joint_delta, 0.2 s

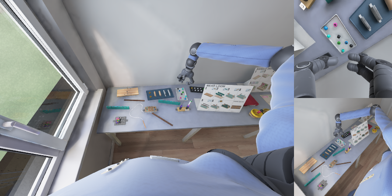R joints 88 51 -104 91 -73 -14 84, 831 -457 150, 15 -15 -98, 71 71 0, 23, tips 0 -23 158, 15 22 160, -15 22 160. Torso joints 719. Camera 132 -14 845, 61 -5 -79, -9 -100 0

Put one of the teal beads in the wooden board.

R494497500490504500500496t500503499i500499500m500499499
